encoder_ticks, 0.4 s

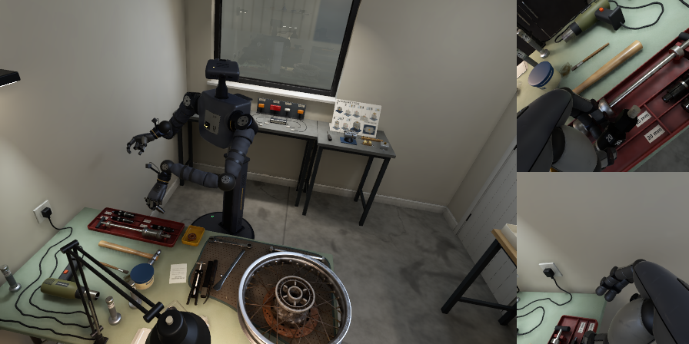R joints 12 36 -29 141 -10 -90 118, 498 -201 322, 71 41 -57, 50 -87 0, 47, tips 15 16 124, 24 77 125, 6 78 125, -10 40 66, -21 39 60. L joints 48 22 -67 94 22 -87 87, 557 61 139, -6 -15 -99, -92 -38 11, 17, tips 14 -31 123, 23 -64 125, 4 -63 125, -10 -43 56, -22 -42 51. Torso joints 782. Base. Camera 1151 1164 1157, -67 -51 -54, -65 75 11
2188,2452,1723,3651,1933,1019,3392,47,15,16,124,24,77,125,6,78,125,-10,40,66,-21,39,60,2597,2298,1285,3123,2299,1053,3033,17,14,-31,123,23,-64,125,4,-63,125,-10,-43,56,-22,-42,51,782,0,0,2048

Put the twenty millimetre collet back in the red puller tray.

2190,2451,1723,3652,1933,1017,3391,47,15,16,124,24,77,125,6,78,125,-10,40,66,-21,39,60,2628,2208,1212,3029,2241,873,3062,2,19,-67,106,21,-44,117,6,-47,117,-10,-43,56,-22,-42,51,781,0,0,2048
